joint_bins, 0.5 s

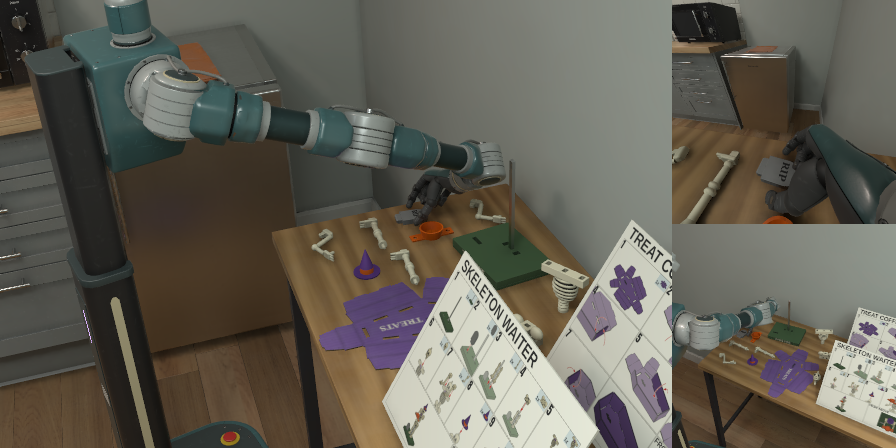R joints 70 19 -108 28 -26 79 113, 564 -92 840, -57 20 -80, 33 94 0, 37, tips 15 11 125, 15 82 125, 6 43 75, -10 40 67, -22 39 60. Torso joints 757. Base. Camera -353 -1643 1903, 36 78 -51, 88 -47 -8

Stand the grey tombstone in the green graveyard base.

126 129 128 132 128 124 128 84 128 131 128 128 124 128 128 128 128 128 128 128 128 128 128 128 128 128 128
